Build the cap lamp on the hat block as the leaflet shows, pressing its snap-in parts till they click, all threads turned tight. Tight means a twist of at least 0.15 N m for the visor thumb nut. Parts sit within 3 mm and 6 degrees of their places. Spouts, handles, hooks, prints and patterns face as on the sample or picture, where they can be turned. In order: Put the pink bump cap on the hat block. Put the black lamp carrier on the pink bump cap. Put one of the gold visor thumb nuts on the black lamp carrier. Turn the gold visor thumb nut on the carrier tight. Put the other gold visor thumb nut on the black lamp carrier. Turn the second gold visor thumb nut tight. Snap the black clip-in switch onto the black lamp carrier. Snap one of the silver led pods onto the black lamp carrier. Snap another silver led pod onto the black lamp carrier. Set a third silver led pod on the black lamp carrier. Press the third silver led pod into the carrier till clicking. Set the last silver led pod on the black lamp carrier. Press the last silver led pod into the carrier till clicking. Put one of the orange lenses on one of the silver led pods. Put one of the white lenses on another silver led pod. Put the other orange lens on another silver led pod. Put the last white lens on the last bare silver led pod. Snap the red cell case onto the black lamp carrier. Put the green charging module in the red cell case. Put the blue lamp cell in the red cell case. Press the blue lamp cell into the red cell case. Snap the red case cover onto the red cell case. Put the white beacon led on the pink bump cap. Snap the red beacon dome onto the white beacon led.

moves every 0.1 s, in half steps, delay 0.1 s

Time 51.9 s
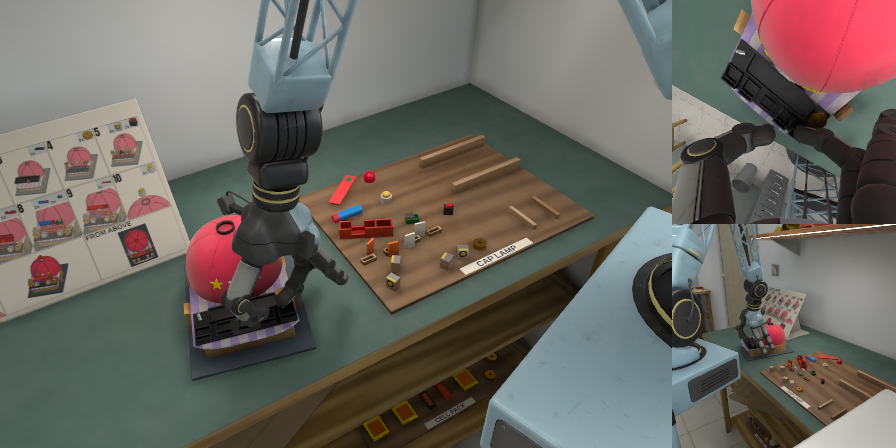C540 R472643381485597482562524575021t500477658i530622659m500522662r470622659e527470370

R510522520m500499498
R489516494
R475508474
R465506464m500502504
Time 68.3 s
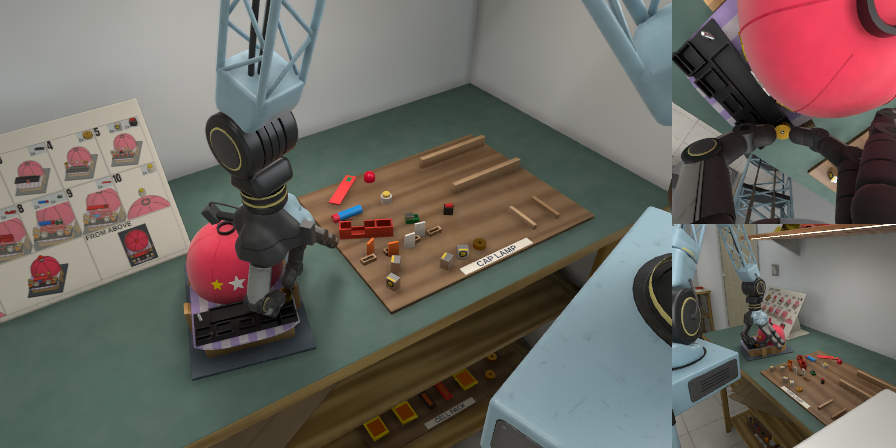C540 R473646389502600500537499593014t500479658i530619662m500516660r470621661e515474354

Rr500496503
Rt500506497i500501499m500491496r500497503
hold
Rt500507497m500490495r500497502
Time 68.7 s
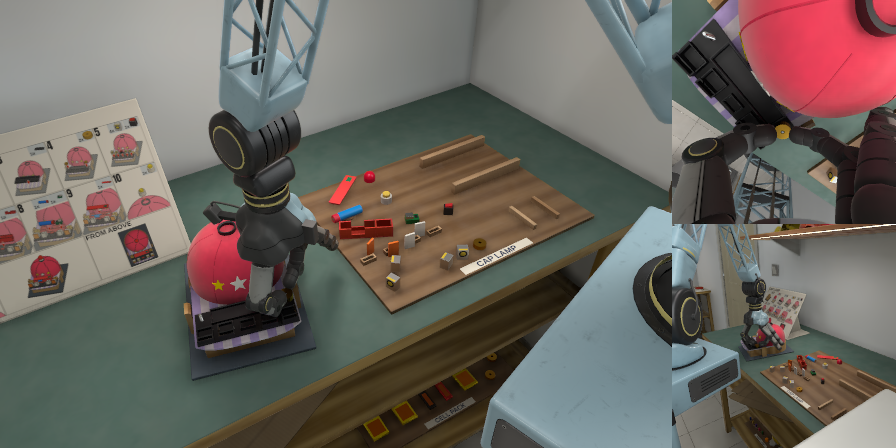C540 R473646389501600500537500593014t500479658i530615665m500516660r470618663e516474355

R500500500500502500500t500508496i500503498m500489494r500498501
R500500500500506500500m500488494r500498501
R500500500500512500500i500502498r500496503
R500500500501520501500t500509495m500487493
R500500500501530501500i500499501m500486493r500496503
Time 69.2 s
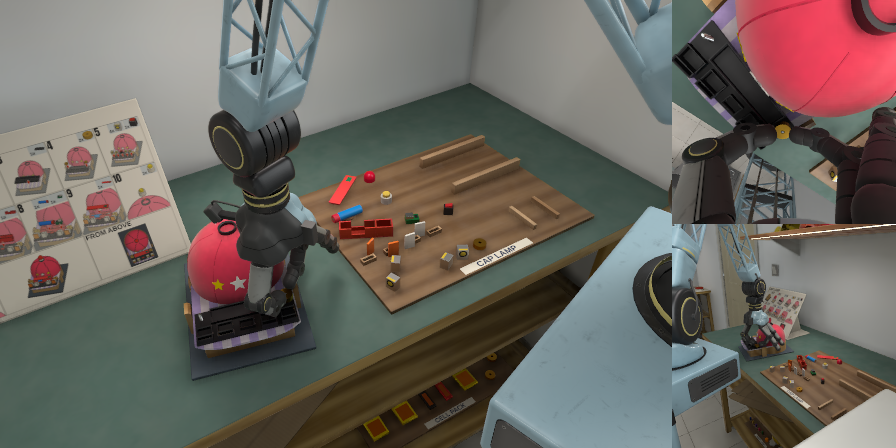C540 R473646389501600500542500591014t500479658i530616664m500516660r470613666e515474354

R501500499500544500500t500510495i500495503m500485492
R500502500500560500500
R500502500500572500500t500511494i500497502m500484491r500498501
R501502499500580500500i500496503m500483491r500498501
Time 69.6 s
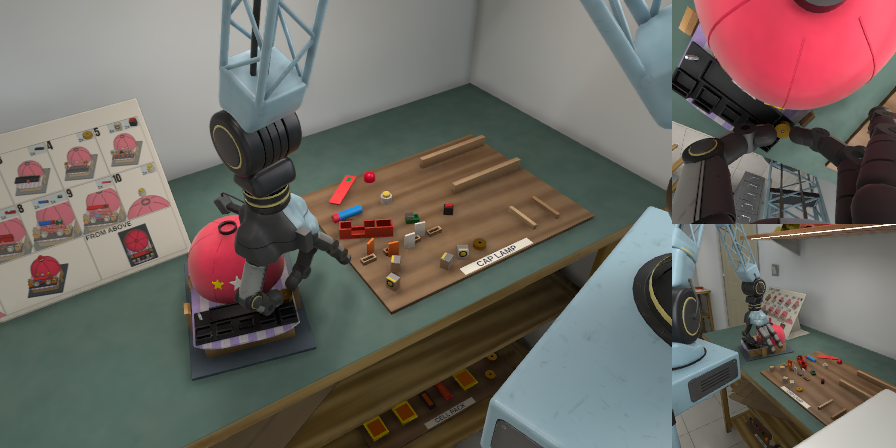C540 R473646389500600500570500572014t500479659i530612667m500516661r470611668e513475349

R501502499500580500500t500512493i500495503m500482490r500497501
R500502500500574500500i500496502r500497502
R500502500500554500500t500513492i500497502m500481489
R500502500501528499500
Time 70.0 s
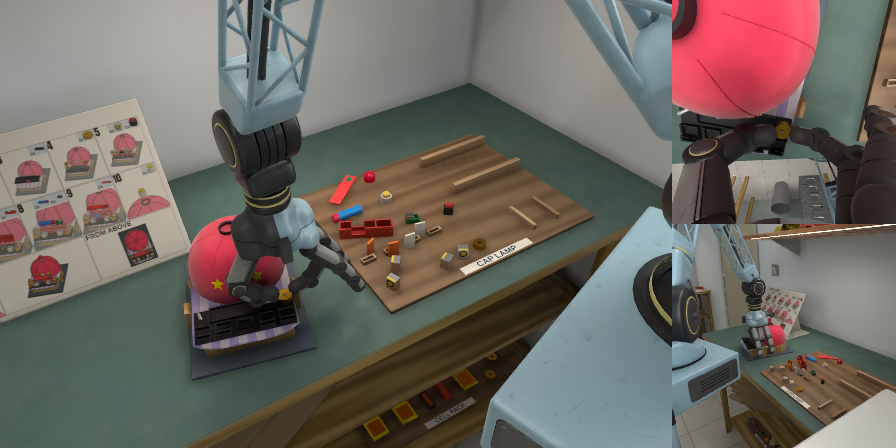C540 R473646388500600500596500526014t500479659i530607670m500516661r470607670e510476342

Rt500514492i500497502m500480488r500498501
hold
Rt500515491m500478487r500497501
R501502501500500500500i500498501
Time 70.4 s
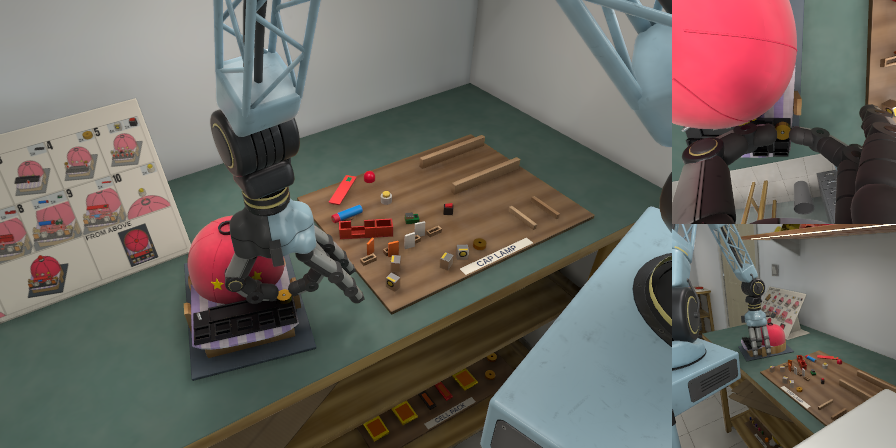C540 R473646388501600500598499519014t500479659i530605672m500516661r470604672e510476341

R501502501500506500500i500497501m500477486r500498501
R501502501500512500500
R501502501500512500500t500516490i500498501m500476485r500498501
hold
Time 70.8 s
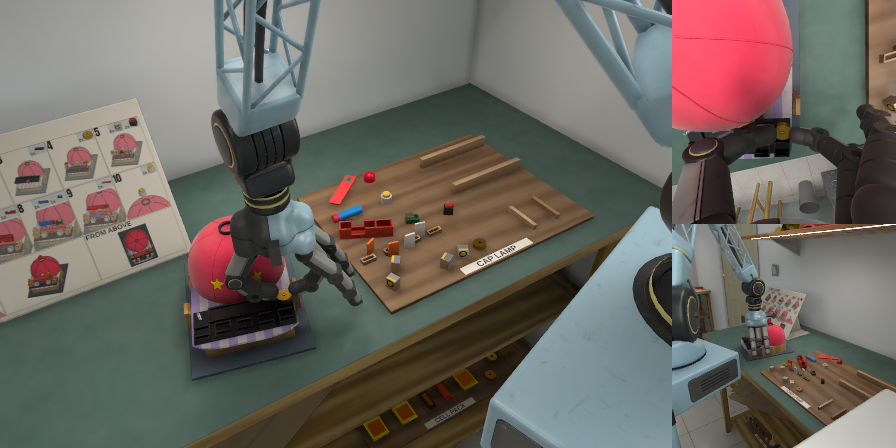C540 R473646388501600500599499513014t500479659i530601673m500516660r470602672e510477341

Rt500517489i500498501m500475484r500497502
hold
Rt500518488i500497501m500474483r500497502
hold
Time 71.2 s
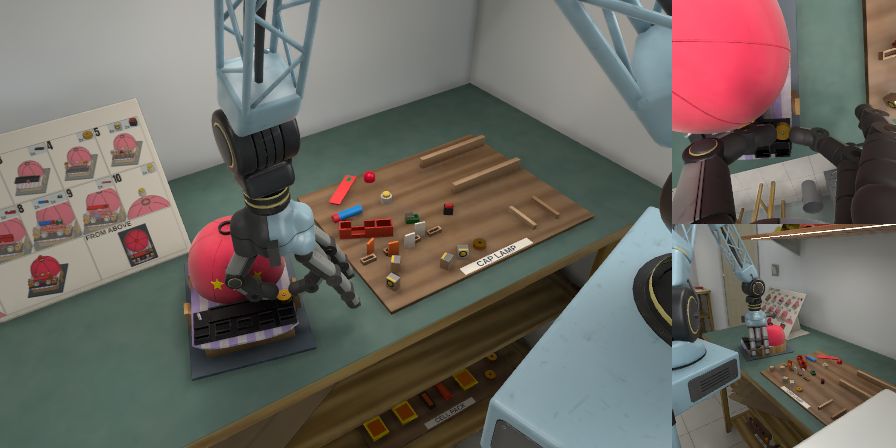C540 R473646389501600500599499513014t500479658i530598674m500516660r470599675e510477340

R501502501500504500500t500519488i500498501m500473482r500497501
R501502501500506500500i500498501m500472481
hold
Rt500520487i500498501r500499501
hold
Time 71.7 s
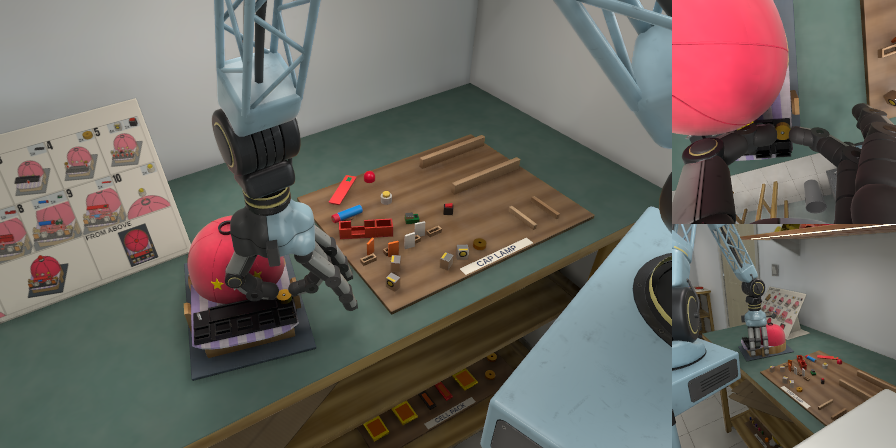C540 R473646389500600500599500510014t500479659i530596675m500516660r470596676e510477340

hold
R501500499499498499500t500510494m500484492
R500498497500490497500t500499500i500501500m500499500r500500499
R500498497500466497500m500501500
R500496497500440500500t500499500r500501499
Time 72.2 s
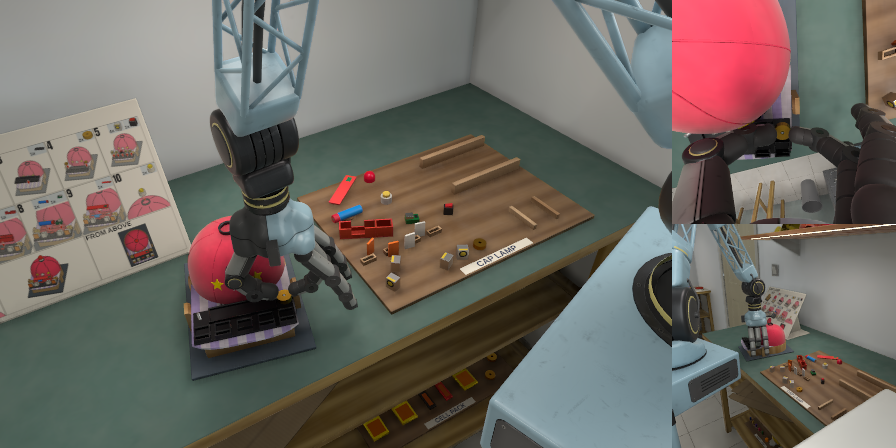C540 R473646388502600500598498520014t500478659i530597675m500516661r470595676e510477340

R501496501499414501500t500499500m500502500
R500498503499398501500t500498500i500501499m500503500r500503499
R500502503500390500500t500496500m500504500e524490557
R499506501499398499500t500497500i500510495r500510495
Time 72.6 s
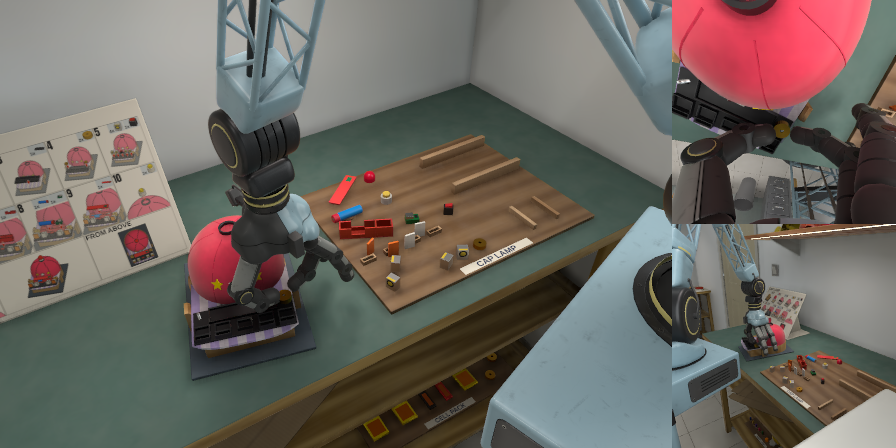C540 R473646388501600500564499577019t500476659i530597675m500519661r470598675e514474350

R500504500499434499500t500500499i500516491r500516491
R500500500500474500500i500516490r500516490
Ri500516489r500515489
Ri500512491m500500499r500512491
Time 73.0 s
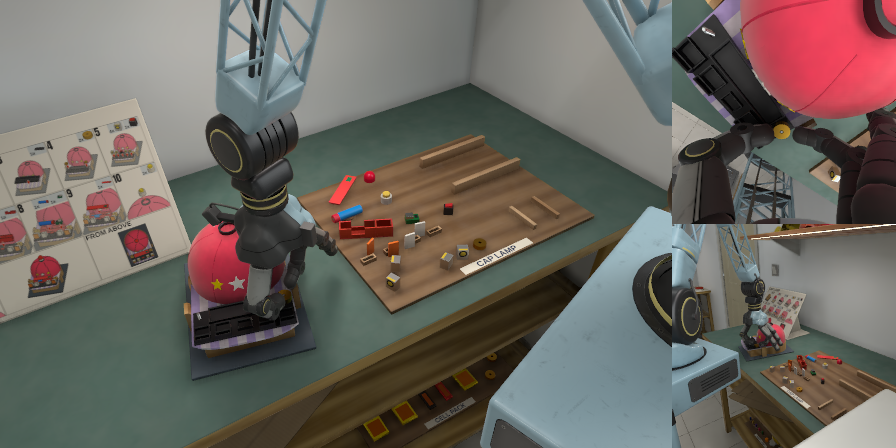C540 R473646388501600501538499592021t500476658i530616664m500521661r470616664e515474354

Ri500508494
Rt500504500i500503497m500496499r500504496
Rt500505500m500495500
Ri500502498r500501499
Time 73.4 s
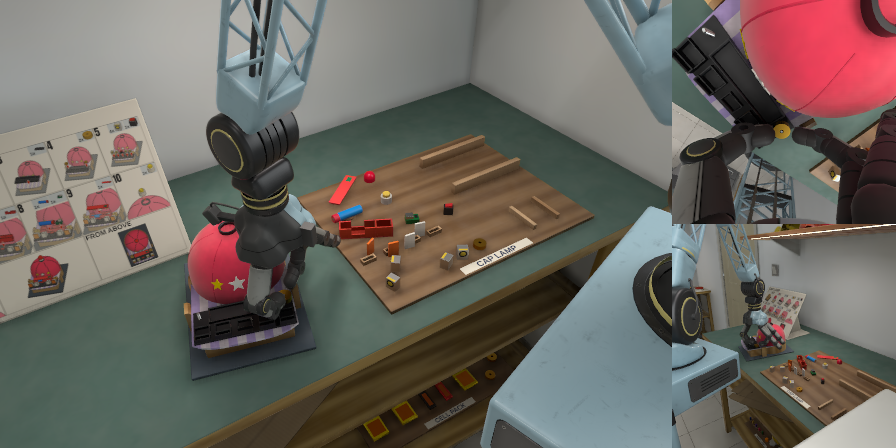C540 R473646388501600501539499592016t500479658i530623658m500518660r470621660e515474354

Rt500498500m500495500
Rt500502499i500499500m500495498
Rt500509495i500494505m500485491r500499500
Rt500517490i500493506m500476484r500495504
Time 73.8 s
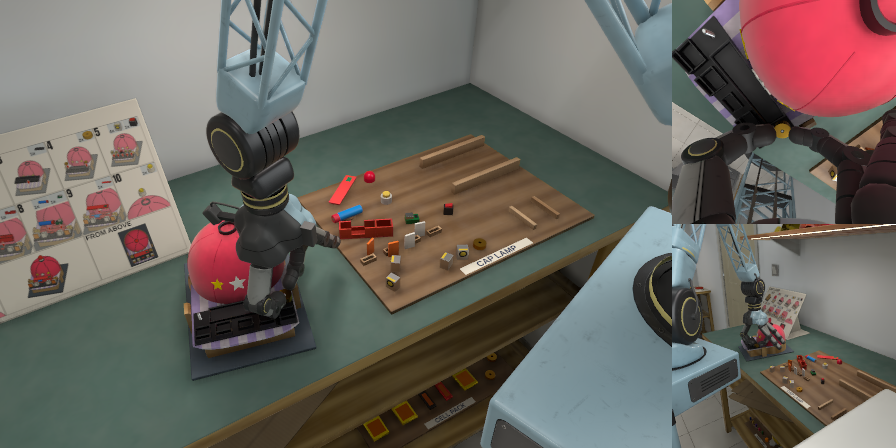C540 R473646388501600500539499592014t500479658i530622659m500516660r470621660e515474354

Rt500518489i500492506m500473481r500493506
Rt500520489i500492506m500471481r500494504
Ri500492506r500495503
R500500500499500501500i500492505m500471480r500495503
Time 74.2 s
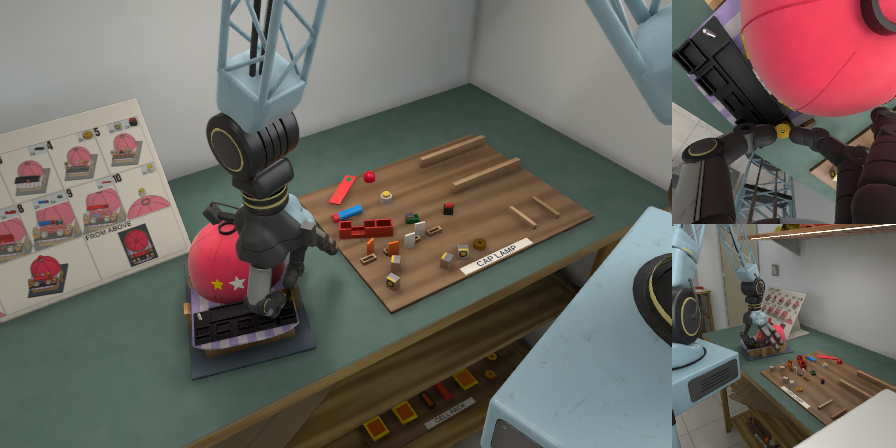C540 R473646388501600500539499592014t500479658i530613666m500516661r470611668e516474354

Rt500519488i500492505r500492505
R500502500i500492505r500492505
Ri500492505r500493504
R500502500501502499500i500491504
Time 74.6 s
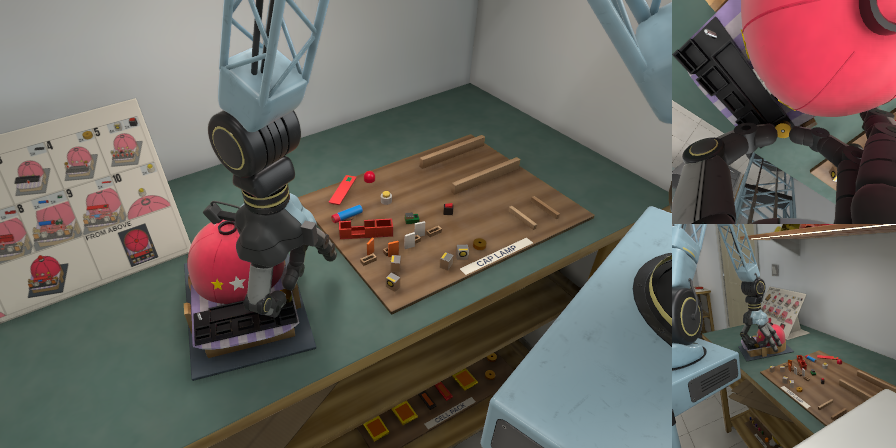C540 R473646388501600500539500592013t500480659i530603673m500517661r470602673e516473354

R500502500500504500500
R500502500500506500500i500495502r500497501
R500502500500510500500
R501502499500520500500r500497501
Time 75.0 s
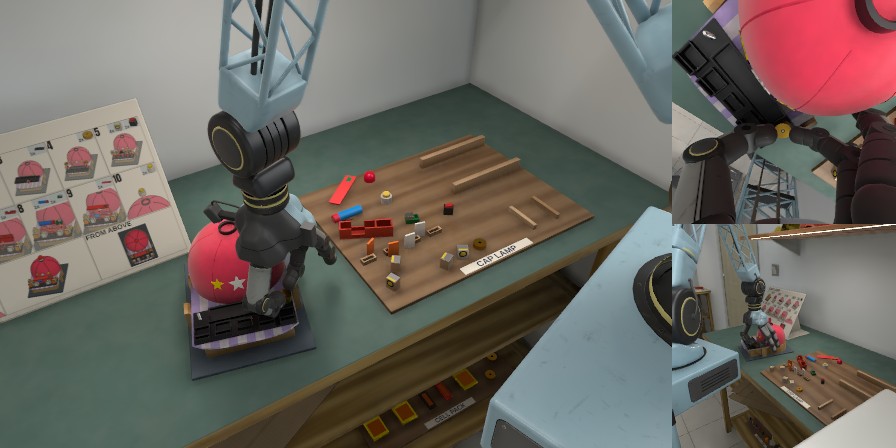C540 R473646388501600500543500590013t500480659i530595676m500516661r470599675e516474354

R501502499500530500500r500496502
R501502501500546500500
R501502501501562499500
R501502501501574499500
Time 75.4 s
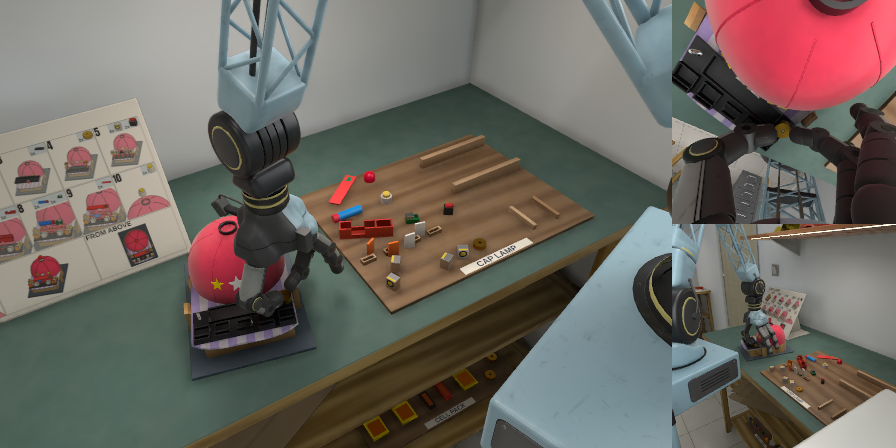C540 R473646388501600500567500575013t500480659i530595676m500516661r470595676e514474350

R503502500500582500500
R503502500500582500500
R503502500501576499500
R501502501501556499500
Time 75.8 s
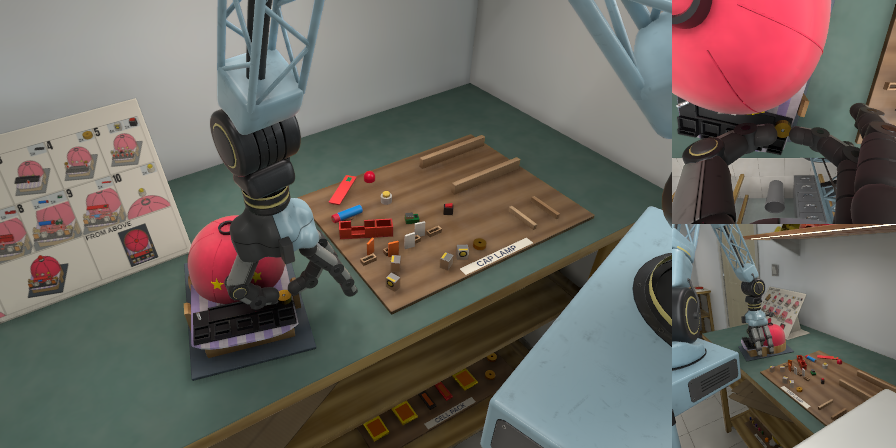C540 R473646388501600499593500536014t500479659i530595676m500517661r470595677e512475345

R500502503500530500500
R500502503500510500500
hold
R500502500
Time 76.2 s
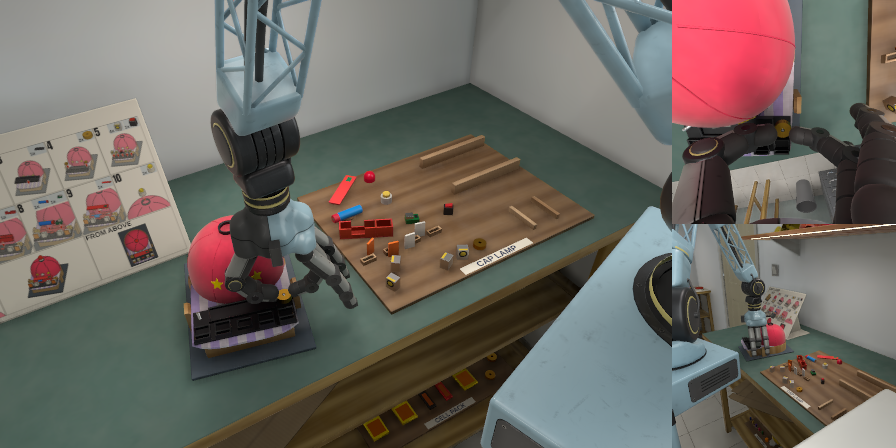C540 R473646388501600500598499518014t500479659i530595676m500516661r470595677e510476341

R500502500500502500500
R501502501500508500500
R501502501500514500500
R501502501501512499500
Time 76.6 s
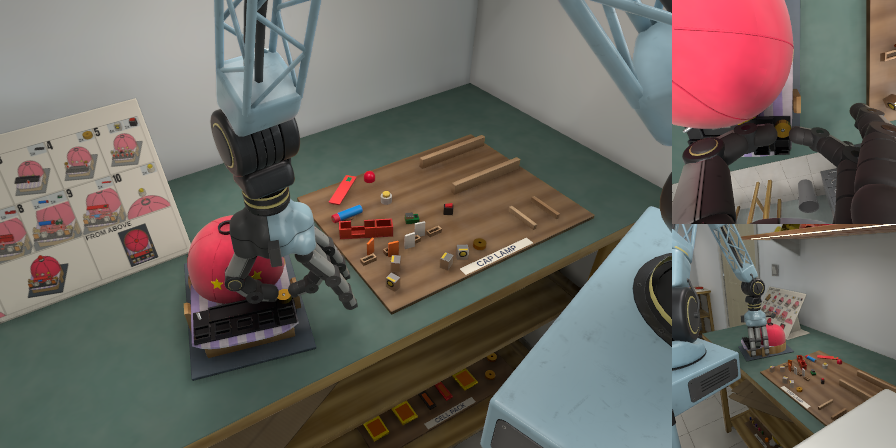C540 R473646388501600500599499513013t500479659i530595676m500516661r470595677e510476341

hold
hold
R501502501500504500500
R501502501500508500500
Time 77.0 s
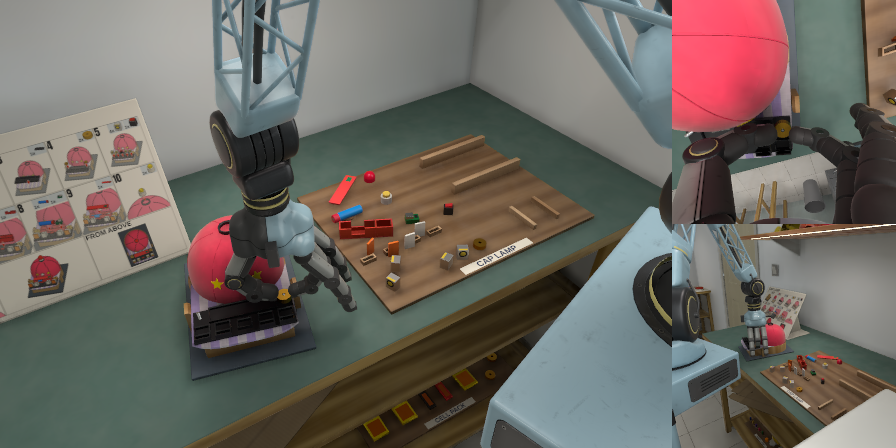C540 R473646388501600500599499510013t500479659i530595676m500516661r470595677e510477340

hold
hold
R501500501500498500500t500515491m500477486
R500500503500492500500t500505497m500491496
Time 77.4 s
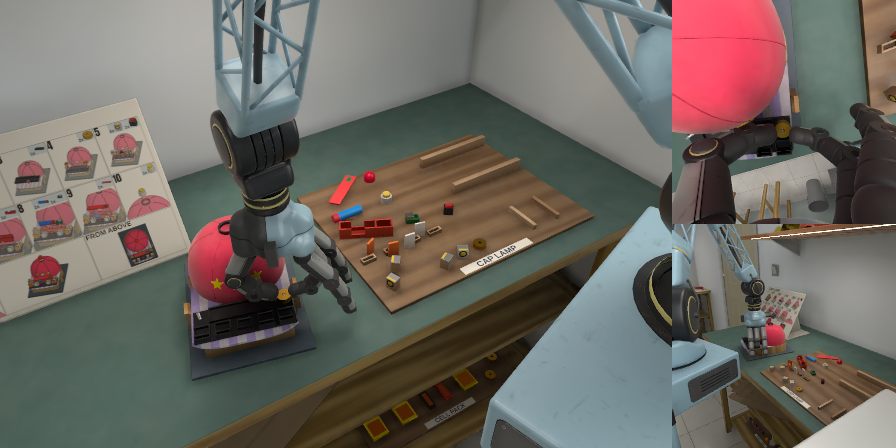C540 R473646388501600500600499509013t500479659i530595676m500516661r470595677e510477340

R500498503500478500500t500499500m500500501
R500498503500458500500m500501500
R500500500500426500500t500499500
R501502501500404500500t500498500m500502500
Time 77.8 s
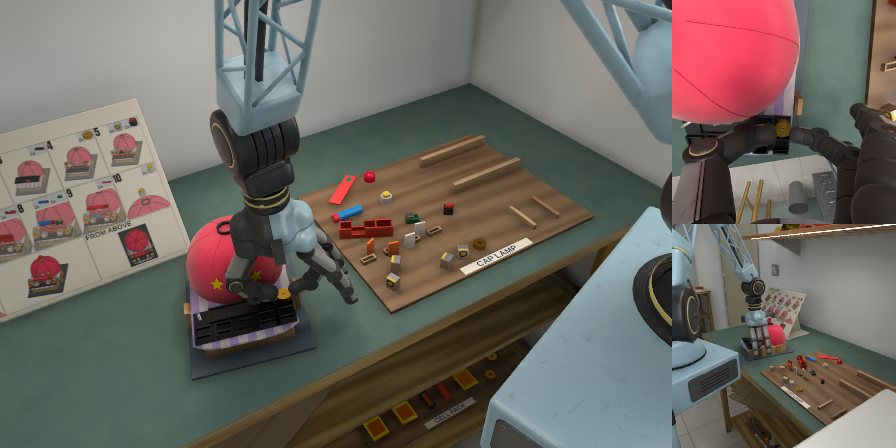C540 R473646388501600500593499538015t500478659i530595676m500517661r470595677e511475344

R500502503500428500500t500496500i500502499m500504500r500502499
R500502500500468500500i500504498m500505500r500504498
R499500499t500499499i500515492m500503499r500516491
Ri500517491r500519489
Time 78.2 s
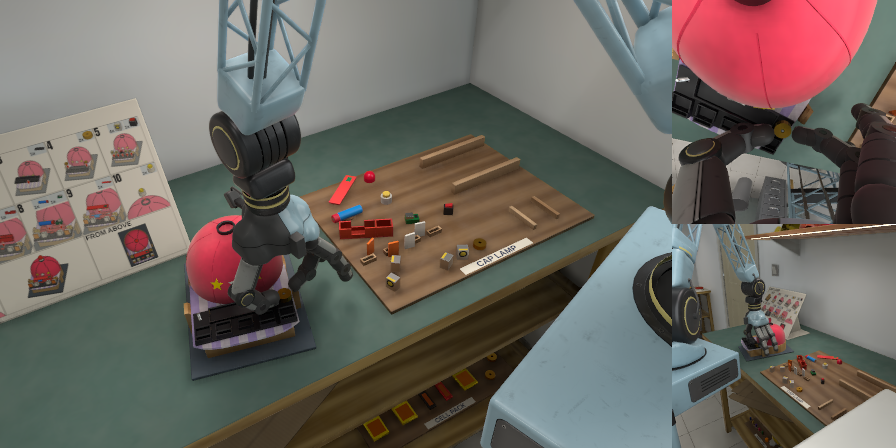C540 R473646388501600501575499566022t500475659i530600673m500521661r470601674e513475348

Ri500516490r500518488
Rt500505500i500517487m500496500r500516488
Rt500506500m500495500r500511491
Rm500495500
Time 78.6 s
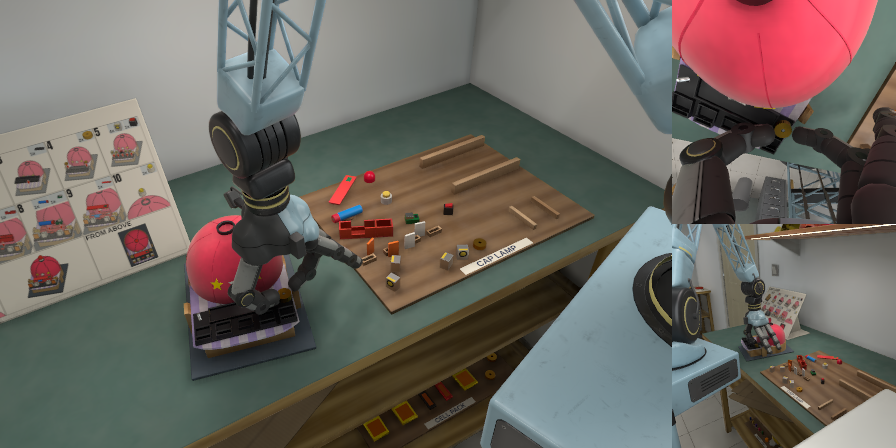C540 R473646388501600501576499565016t500479658i530622659m500518660r470623659e513475348

Rt500501500m500495500
Rt500502498i500501500m500494497
Rt500511493i500496504m500481488r500495505
Rt500519488i500493506m500470479r500493506
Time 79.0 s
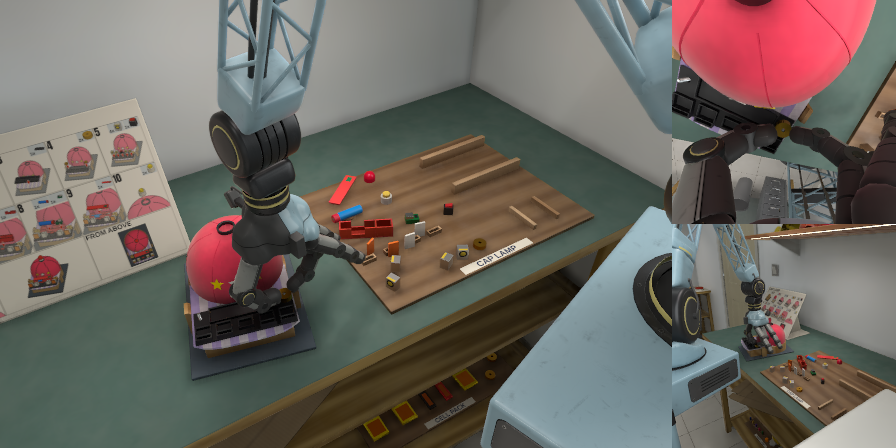C540 R473646388501600500576499565014t500479658i530624658m500517661r470624658e513475348

Rt500522485i500493506m500466474r500493506
Rt500523485i500492506m500465474r500492506
R500500503499496499500i500492506r500492506
R500500503499494499500i500492506m500464473r500492506
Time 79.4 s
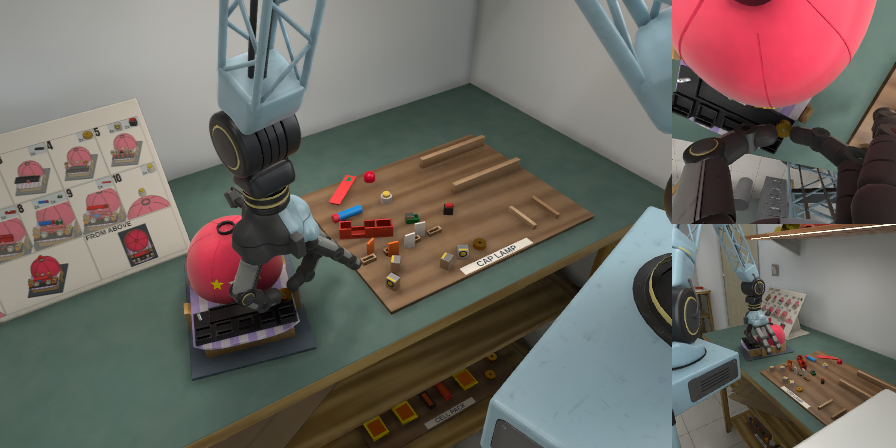C540 R473646388501600500575499566014t500480658i530614666m500517661r470614666e513475348

Ri500492505r500492505
Ri500492505r500492505
Ri500493504
Ri500493504r500494503
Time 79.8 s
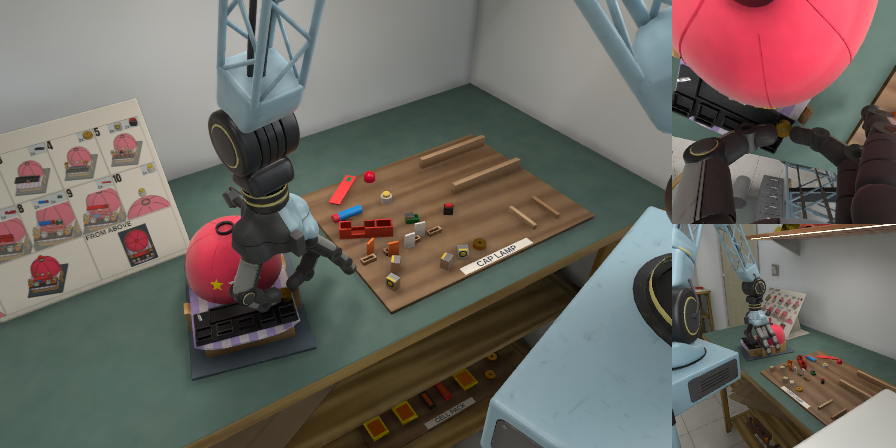C540 R473646389501600500574499567014t500480658i530606671m500517661r470605671e513475349

R500502500500502500500
R500502500500506500500i500495502r500496502
R500502500500510500500r500496502
R500502500500518500500i500497501r500496502
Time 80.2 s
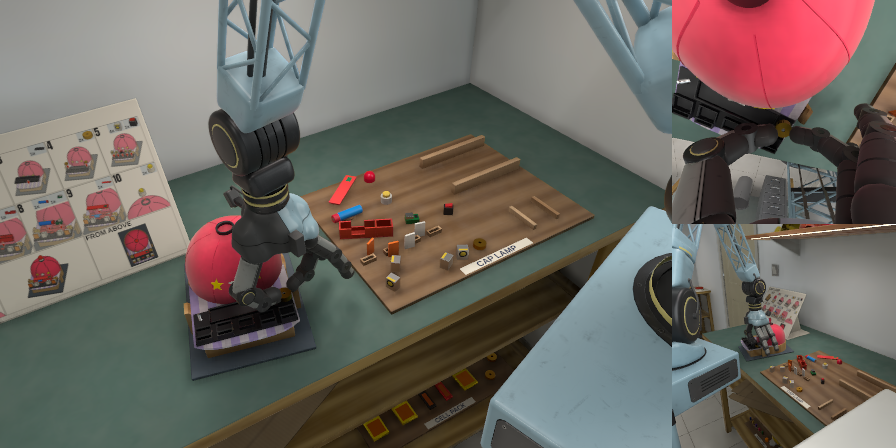C540 R473646389501600500577499564014t500480659i530598675m500517661r470599675e513475349

R500502500500528500500i500497501
R501502499500536500500
R501502499500540500500
R501502501501538499500
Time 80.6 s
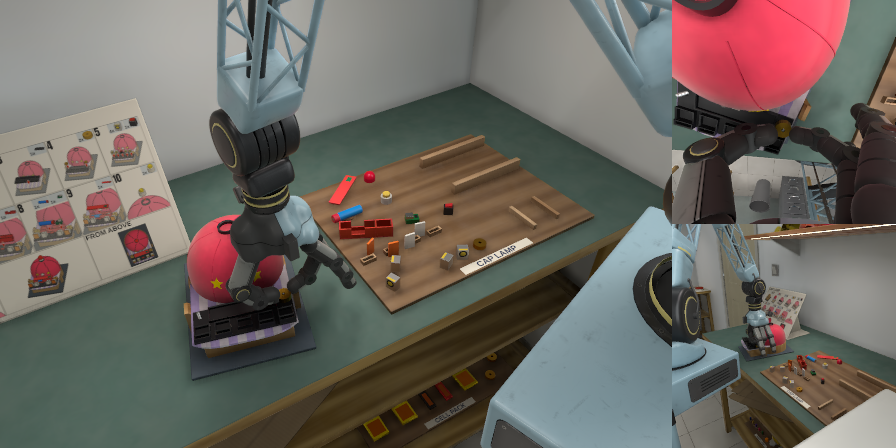C540 R473646388501600499588500547013t500480659i530595676m500517661r470597676e512475346

R501502501501532499500r500498500
R501502501500524500500
hold
hold
